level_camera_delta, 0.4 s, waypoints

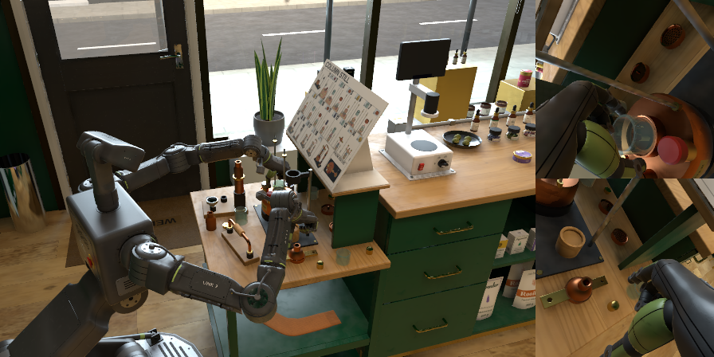R 94 922 1210, 0 100 0, 63 0 78, 72, tips 15 -12 123, 15 106 124, 6 44 75, -10 40 67, -21 39 59. L 37 929 1552, -3 97 25, -99 0 -13, 41, tips 15 -8 124, 15 -85 125, 7 -44 72, -10 -40 63, -22 -40 56. Base. Camera 1074, 0 50 86, 100 1 0

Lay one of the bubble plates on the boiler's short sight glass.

R500500500500500500499t500500500i500500500m500500500r500500500l500500501 L496451496496493494499t500500500i500500500m500500502r500500504l501501503
